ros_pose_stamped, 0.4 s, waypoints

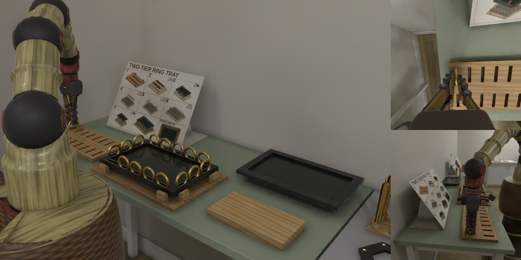R 477 642 37, 0 5 -100, 7 -100 -5, 7. Base. Camera -325 -807 635, 68 63 -37, 69 -73 2
pose: {position: {x: 0.4769, y: 0.6423, z: 0.0369}, orientation: {x: -0.999, y: -0.033, z: 0.000, w: 0.027}}
gripper: {position: 0.0070}
base: {forward: 0.0000, left: 0.0000, turn_left: 0.000}

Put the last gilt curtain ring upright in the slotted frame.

pose: {position: {x: 0.4761, y: 0.6374, z: 0.1063}, orientation: {x: -0.999, y: 0.046, z: -0.003, w: 0.028}}
gripper: {position: 0.0003}
